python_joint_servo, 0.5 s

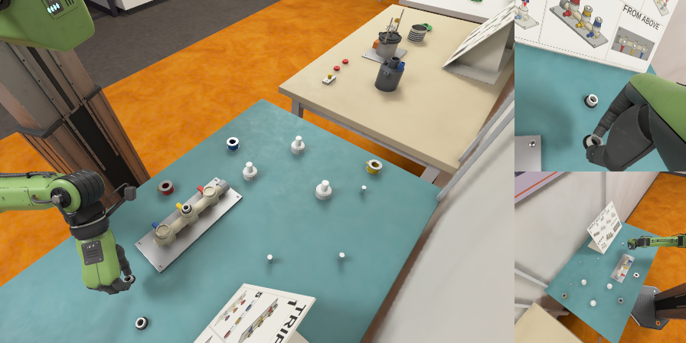R joints -12 36 113 -85 71, 390 -400 48, 0 0 -100, 52 -85 0, 4, tips 15 32 124, 16 58 125, 6 44 68, -10 41 59. Torso joints 814. Base. Camera 741 -488 641, -22 59 -77, 95 31 -4
arm.servo_j([-0.207, 0.620, 1.975, -1.483, 1.240])
arm.gripper.move(0.004)
arm.move_thumb(0.015, 0.032, 0.124)
arm.move_index(0.016, 0.058, 0.125)
arm.move_middle(0.006, 0.044, 0.068)
arm.move_ring(-0.010, 0.041, 0.059)
torso.move(0.814)
base.move(0.000, 0.000, 0.000)

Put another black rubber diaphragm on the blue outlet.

arm.servo_j([-0.181, 0.481, 2.181, -1.524, 0.864])
arm.gripper.move(0.000)
arm.move_thumb(0.016, 0.038, 0.122)
arm.move_index(0.017, 0.052, 0.123)
arm.move_middle(0.006, 0.044, 0.065)
arm.move_ring(-0.010, 0.041, 0.058)
base.move(0.000, 0.000, 0.001)
